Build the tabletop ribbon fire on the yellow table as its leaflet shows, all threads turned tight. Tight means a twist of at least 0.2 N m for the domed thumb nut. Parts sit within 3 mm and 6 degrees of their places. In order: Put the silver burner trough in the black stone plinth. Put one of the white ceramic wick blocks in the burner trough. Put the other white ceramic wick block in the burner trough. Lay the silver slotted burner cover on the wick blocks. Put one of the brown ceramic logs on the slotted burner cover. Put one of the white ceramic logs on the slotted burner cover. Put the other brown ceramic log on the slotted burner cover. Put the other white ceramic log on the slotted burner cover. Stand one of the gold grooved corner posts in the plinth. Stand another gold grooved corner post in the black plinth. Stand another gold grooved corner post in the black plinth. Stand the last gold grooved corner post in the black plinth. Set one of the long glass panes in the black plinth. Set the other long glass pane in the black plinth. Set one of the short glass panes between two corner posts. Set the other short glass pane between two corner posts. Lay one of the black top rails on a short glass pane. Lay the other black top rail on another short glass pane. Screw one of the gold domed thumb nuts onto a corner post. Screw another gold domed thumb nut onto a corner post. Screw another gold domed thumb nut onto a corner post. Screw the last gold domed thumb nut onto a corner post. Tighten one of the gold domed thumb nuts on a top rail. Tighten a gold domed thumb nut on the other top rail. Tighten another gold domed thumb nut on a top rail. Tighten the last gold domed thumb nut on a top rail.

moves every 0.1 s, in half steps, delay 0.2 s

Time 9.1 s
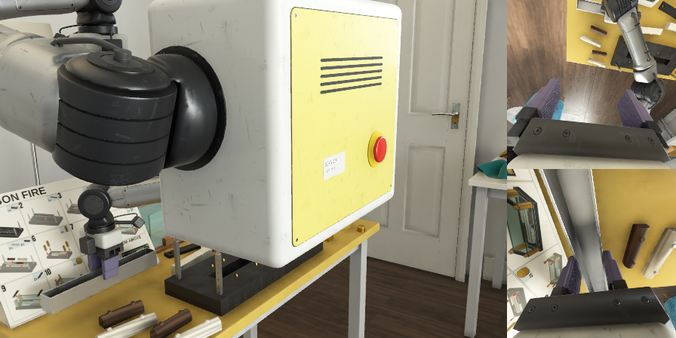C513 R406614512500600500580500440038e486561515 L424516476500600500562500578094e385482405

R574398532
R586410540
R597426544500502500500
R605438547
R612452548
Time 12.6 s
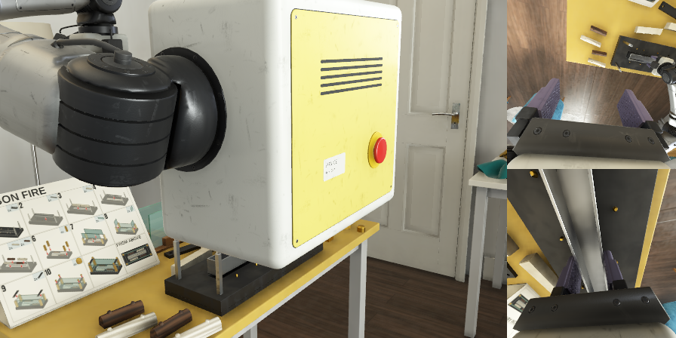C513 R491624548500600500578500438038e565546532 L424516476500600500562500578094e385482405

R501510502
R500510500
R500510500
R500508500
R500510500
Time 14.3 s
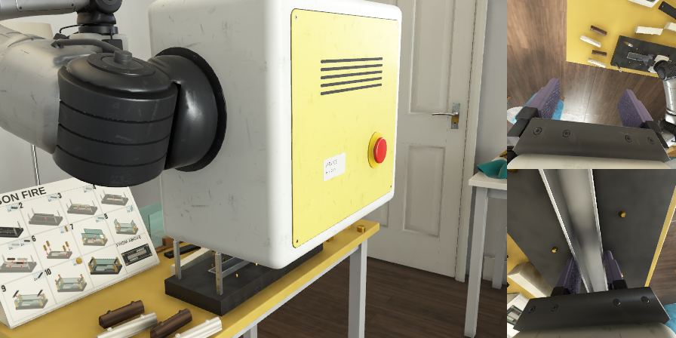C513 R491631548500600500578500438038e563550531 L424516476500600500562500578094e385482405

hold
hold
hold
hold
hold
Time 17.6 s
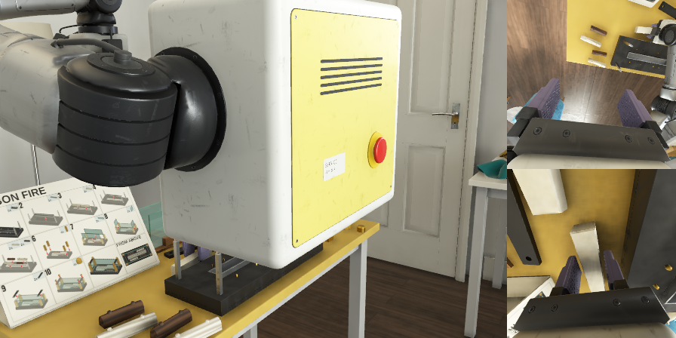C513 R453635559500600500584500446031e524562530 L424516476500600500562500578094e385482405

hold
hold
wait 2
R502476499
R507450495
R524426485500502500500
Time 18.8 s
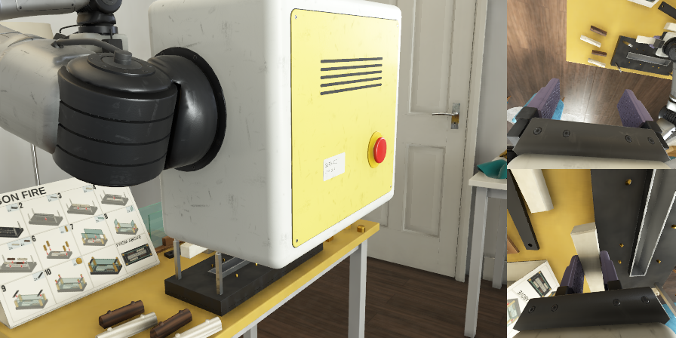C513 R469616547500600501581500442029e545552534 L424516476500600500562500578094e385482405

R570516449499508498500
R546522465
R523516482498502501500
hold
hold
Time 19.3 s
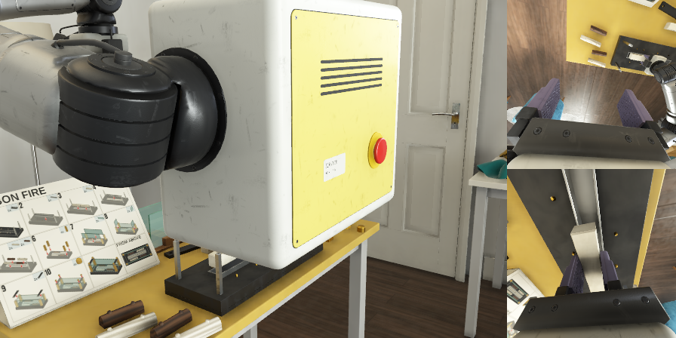C513 R483620537500600500579500438029e560548533 L424516476500600500562500578094e385482405

hold
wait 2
R498504501
R498508501
R500510500
R500512500
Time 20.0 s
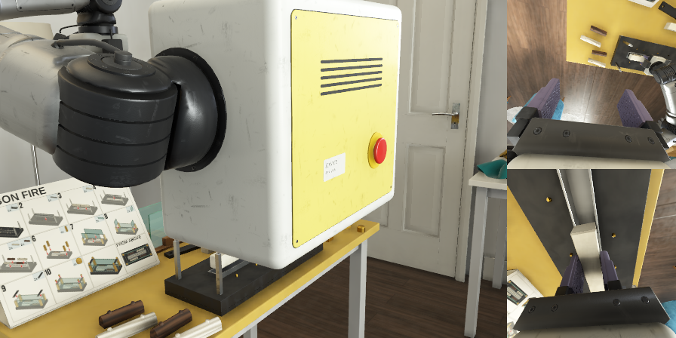C513 R482620537500600500579500438029e560549533 L424516476500600500562500578094e385482405

R500512500
R500510500
R501510502
R501512502
R500512500
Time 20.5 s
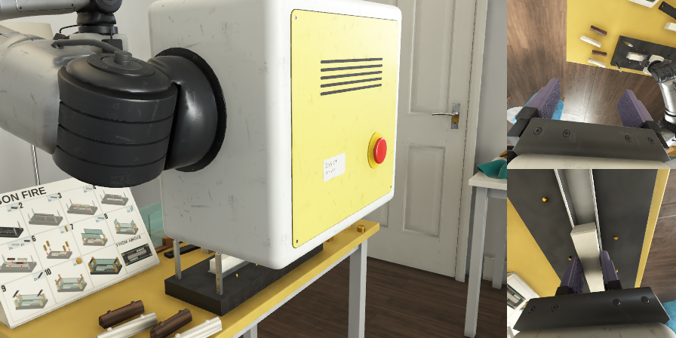C513 R482623537500600500579500438029e559550532 L424516476500600500562500578094e385482405

R499510498
R500510500
R500512500
R500512500
R500510500
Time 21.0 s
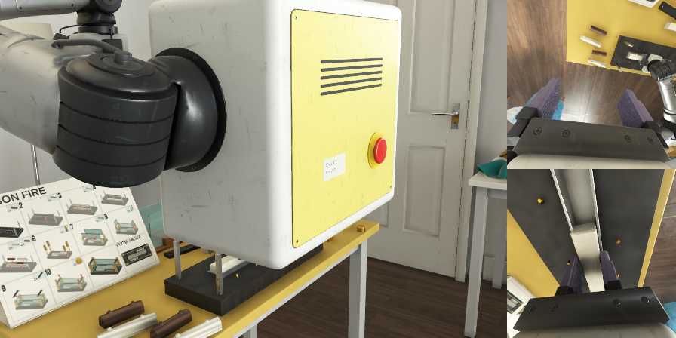C513 R482627538500600500579500438029e559552532 L424516476500600500562500578094e385482405

R500506500
hold
hold
R500500500500500500513
hold
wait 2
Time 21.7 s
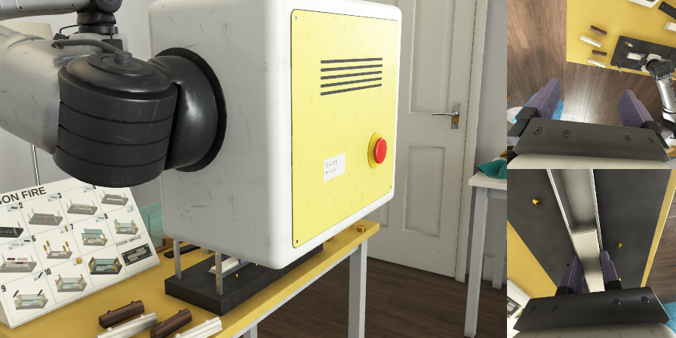C513 R482628537500600500579500438029e558552531 L424516476500600500562500578094e385482405

hold
hold
hold
hold
R500478500
R500452500
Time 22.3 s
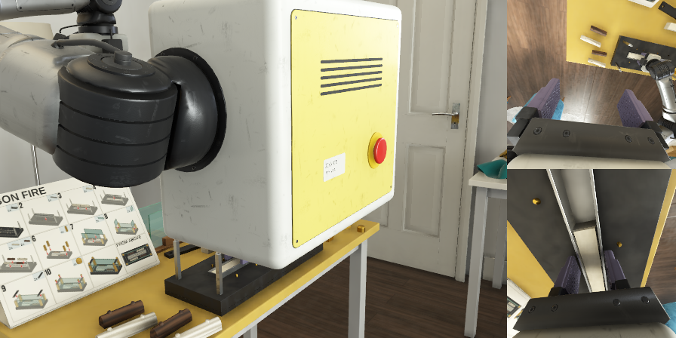C513 R482628537500600500579500438042e558552531 L424516476500600500562500578094e385482405

R501428502
R500416500
R500422500
R500442500
R499470498499500498500
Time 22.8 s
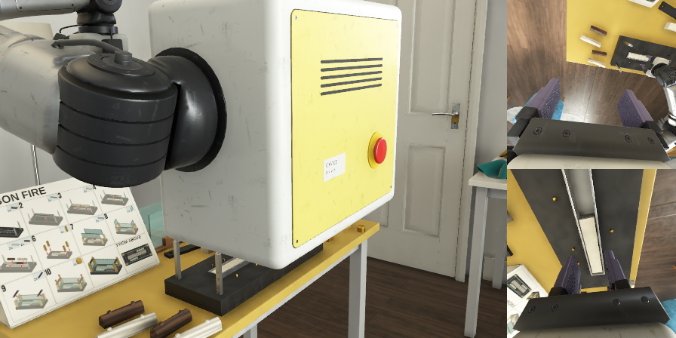C513 R483609537500600500579500438042e562544534 L424516476500600500562500578094e385482405

hold
hold
hold
hold
B500496500
B500490500
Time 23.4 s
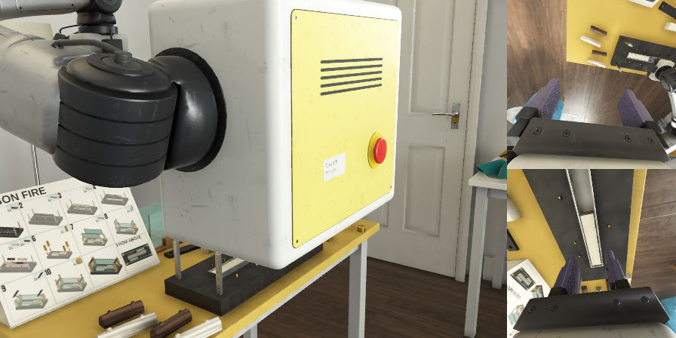C513 R483607537501600500579500438042e562543534 L424516476500600500562500578094e385482405

B500482500
B500475500
R502498504 B500468501
B500461501
B500455501
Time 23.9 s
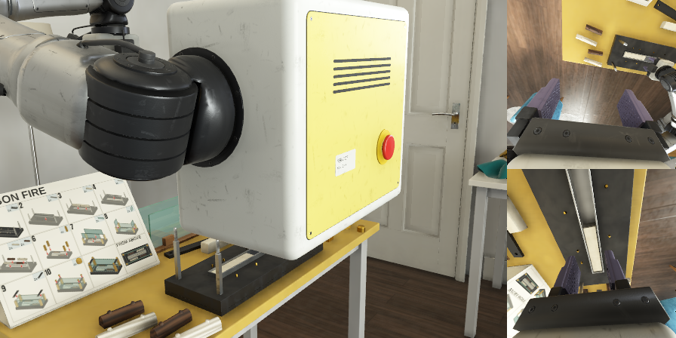C513 R490607547501600500579500438042e568543542 L431516485500600500562500578094e391482413

B500449500
B500444500
B500440501
B500437501
B499433501
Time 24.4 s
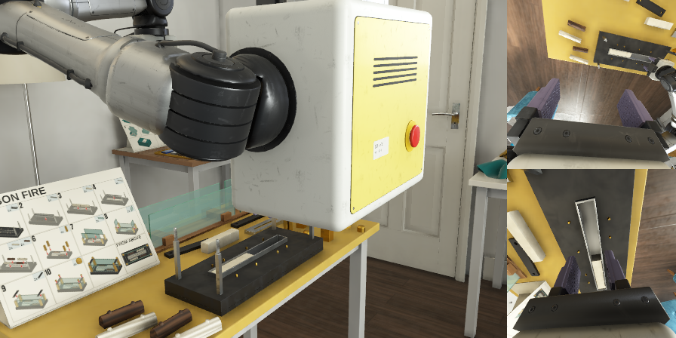C513 R506607568501600500579500438042e586543565 L448516506500600500562500579094e409482435

B499431501
B500429501
B500428501
B500428501
B500429501
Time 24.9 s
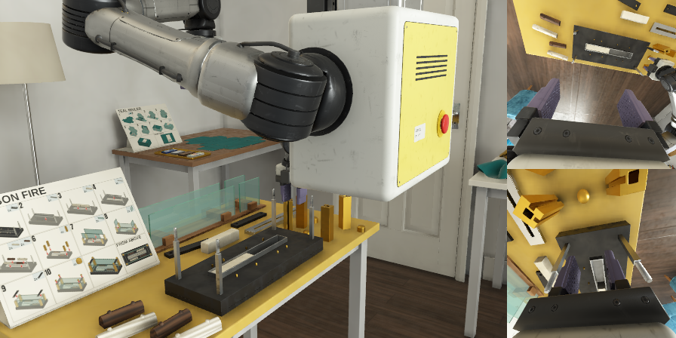C513 R529607597501600500579500439042e609543594 L471516535500600500562500579094e432482464

B499430501
B499432501
B499435501
B499439501
B500443501
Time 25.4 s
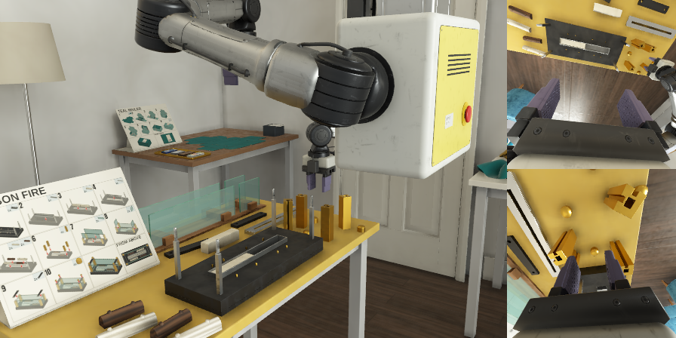C513 R554606629501600500579500439042e632543624 L496516567500600500561500579094e456482493

B500447501
B499453500
B499459500
B500466500
B500473501
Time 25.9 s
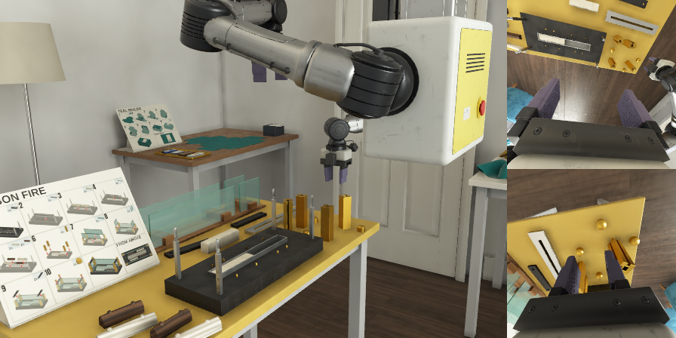C513 R569607648501600500579499439042e648543646 L511516586500600500561500579094e473482514

B499480501
B500486500
hold
hold
hold
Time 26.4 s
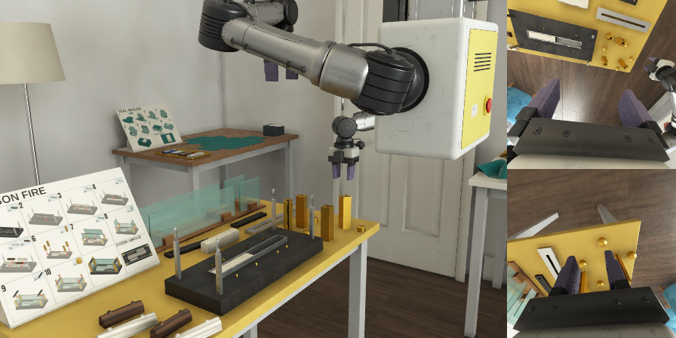C513 R575606656501600500579500439042e654543654 L517516594500600500561500579094e479482522

hold
hold
hold
hold
R503480497 L485520500500514500460
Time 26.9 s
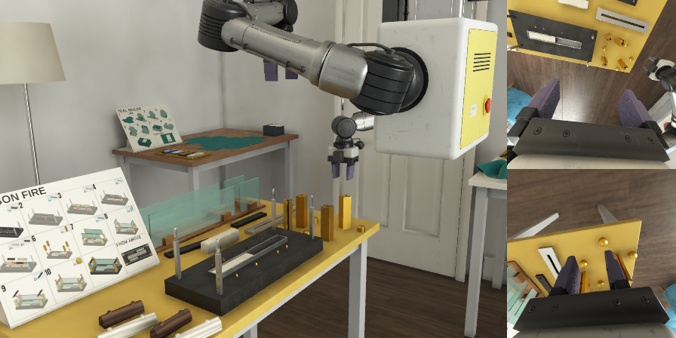C513 R574606656501600500579500439042e654543653 L517516593500600500561500579094e479482522

R506456493 L468542501500530500460
R511432485 L452566501500544500460
R519418473 L441582499500556500500
R526408465 L433592500500562500500
R530404459 L428596500500564500464e476564480
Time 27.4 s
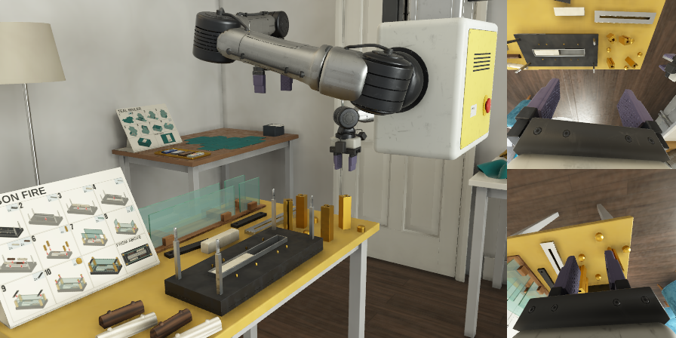C513 R577593652500600500579500439042e658537654 L507529593500600500583500556086e474492519

R531408456 L428598500500566500500e481560480
R530418459 L428598500501568502500e484554478
R526436465 L430600499501566502500
R520454474 L433600500500564500500
R509476485 L437606500500560500500
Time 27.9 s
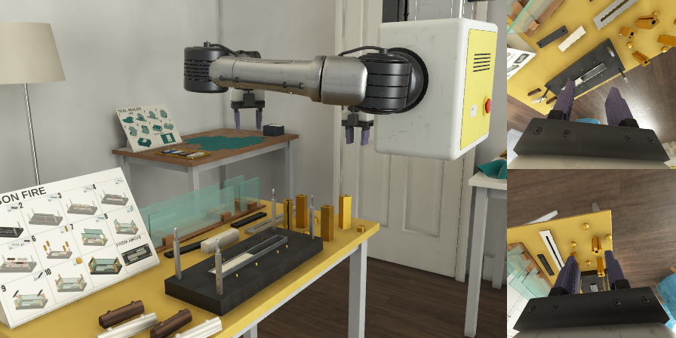C513 R585569641500600501579500439042e665526653 L486559593500600500600500493050e469509514

L444610500502554499500
L450612499500546500500e504552498
L456616499501540502500
L464618502503534501500
L472620501500528500500
